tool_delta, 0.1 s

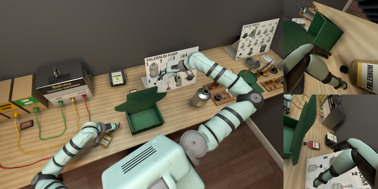R 190 648 501, -1 100 0, -95 0 31, 81, tips 13 -10 103, 18 89 104, 3 90 105. L -151 862 253, -9 98 18, -91 -1 -41, 77, tips 13 6 104, 18 -84 106, 3 -84 105. Base. Camera 1797, 4 86 51, 100 -5 0

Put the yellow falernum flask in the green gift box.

R500500500500500500500t500500500i500500500m500500500 L502503499496493483499t500500500i500500500m500500500
